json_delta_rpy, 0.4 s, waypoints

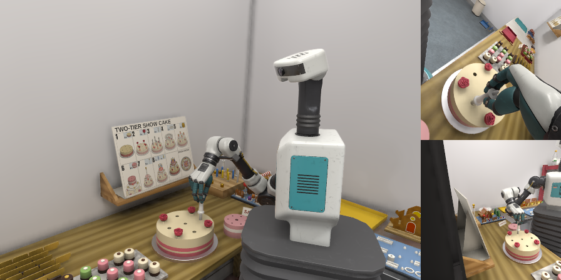R 367 -181 170, 4 6 -100, 30 95 7, 7, tips 14 35 124, 23 57 125, 6 58 125, -10 43 56, -22 42 51. Base. Camera 51 899 691, 25 -94 -25, -96 -27 4

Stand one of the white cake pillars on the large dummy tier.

{"arm": {"position": {"x": -1.2, "y": -1.7, "z": -33.5}, "rotation": {"roll": -0.2, "pitch": 0.2, "yaw": 0.0}, "grip": 0.00, "thumb": {"thumb_x": 0.5, "thumb_y": 21.1, "thumb_z": -8.0}, "index": {"index_x": -2.1, "index_y": -11.0, "index_z": -4.2}, "middle": {"middle_x": -0.6, "middle_y": -11.9, "middle_z": -5.8}, "ring": {"ring_x": -0.6, "ring_y": -0.5, "ring_z": 0.6}, "little": {"little_x": 0.4, "little_y": 0.0, "little_z": -0.1}}}
